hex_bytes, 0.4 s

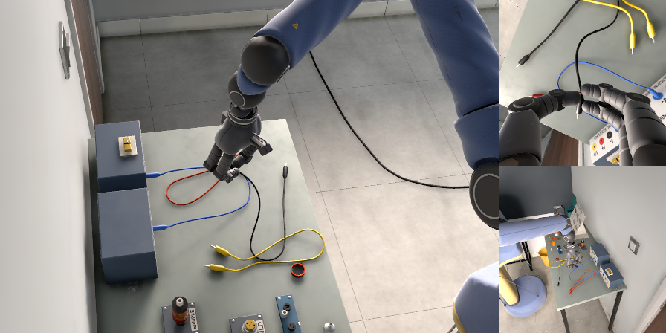R 30 1138 919, -7 100 3, -71 -3 -70, 0, tips 0 -15 159, 15 6 159, -15 10 161. Base. Camera 1248, 5 77 63, 100 -6 0

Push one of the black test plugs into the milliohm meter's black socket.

774ADA83E7638DD211FFF8008008008008008008008008008008007FD
